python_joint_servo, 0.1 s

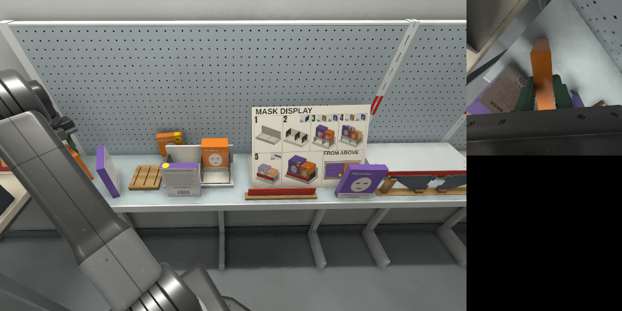R joints -12 56 46 0 78 -4, 731 80 123, 0 0 -100, 28 -96 0, 25. Torso joints 385. Base. Head -36 42. Camera -100 -48 653, 60 -44 -67, -59 -81 0
arm.servo_j([-0.214, 0.973, 0.799, 0.001, 1.368, -0.073])
arm.gripper.move(0.025)
torso.move(0.385)
base.move(0.000, 0.000, 0.000)
head.move(-0.629, 0.739)

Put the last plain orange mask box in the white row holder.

arm.servo_j([-0.216, 0.974, 0.796, 0.001, 1.371, -0.072])
arm.gripper.move(0.000)
